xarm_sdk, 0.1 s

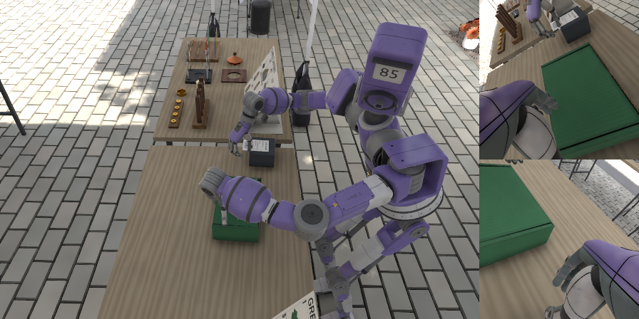R 448 -288 101, -25 5 -97, 92 33 -22, 30, tips 15 24 124, 21 68 125, 4 68 126, -13 69 122. L 574 59 145, -5 21 -98, 5 98 20, 96, tips 15 12 123, 21 -106 124, 4 -107 125, -13 -107 122. Base. Camera 647 856 1108, -12 -73 -67, -99 14 1
right.set_servo_cartesian([447.8, -287.6, 101.3, -167.2, -7.4, 108.1])
right.set_gripper_position(261)
right.move_thumb(15.2, 23.6, 124.3)
right.move_index(21.2, 68.0, 125.3)
right.move_middle(4.0, 68.2, 125.6)
right.move_ring(-12.6, 68.8, 121.7)
left.set_servo_cartesian([574.0, 58.9, 144.9, 168.2, -3.5, 178.0])
left.set_gripper_position(850)
left.move_thumb(15.2, 12.5, 122.9)
left.move_index(21.1, -105.7, 124.1)
left.move_middle(4.3, -106.6, 125.2)
left.move_ring(-12.8, -106.8, 121.9)
base.move(0.0, 0.0, 0.0)

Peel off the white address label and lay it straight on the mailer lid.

right.set_servo_cartesian([453.9, -304.8, 102.8, -160.2, -6.9, 101.8])
right.set_gripper_position(192)
right.move_thumb(15.2, 31.6, 122.3)
right.move_index(21.2, 65.0, 124.3)
right.move_middle(3.9, 65.2, 124.6)
right.move_ring(-12.6, 67.8, 121.7)
left.set_servo_cartesian([574.2, 59.8, 144.9, 168.0, -3.0, 178.1])
left.move_thumb(15.2, 12.6, 122.8)
left.move_index(20.9, -105.0, 124.1)
left.move_middle(4.3, -106.3, 125.2)
left.move_ring(-12.8, -106.5, 121.9)
